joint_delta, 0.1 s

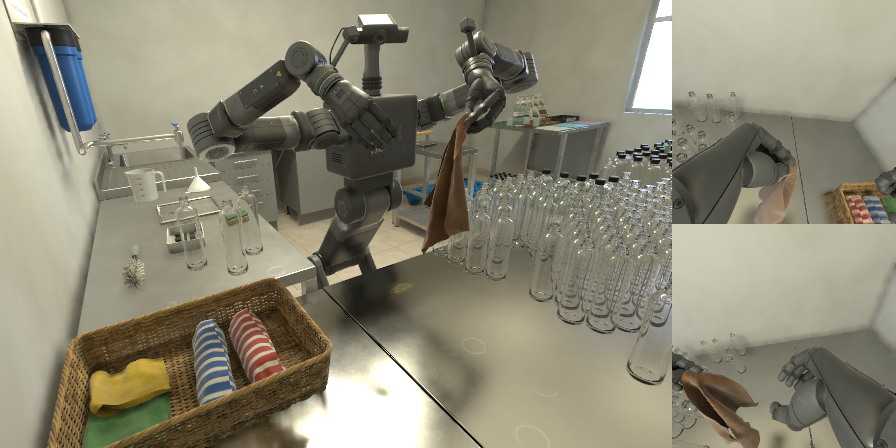R joints 132 88 -95 124 95 -70 82, 391 -299 497, 24 65 -72, 90 -42 -8, 31, tips 15 24 124, 21 70 125, 4 70 125, -13 70 122, -28 72 109. L joints 114 19 -85 99 80 -61 115, 455 -128 506, -4 -73 -69, -98 -10 16, 0, tips 15 -47 124, 24 -53 126, 4 -49 125, -12 -47 122, -28 -48 109. Torso joints 363. Base. Camera 944 -806 604, -77 52 -38, 57 82 -4

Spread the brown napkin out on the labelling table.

R471528480498508578474499t500500500i500500500r500499500l500500500 L535481504450567429483500t504470484i495520491m501508496r500500500l500499500 B500500500
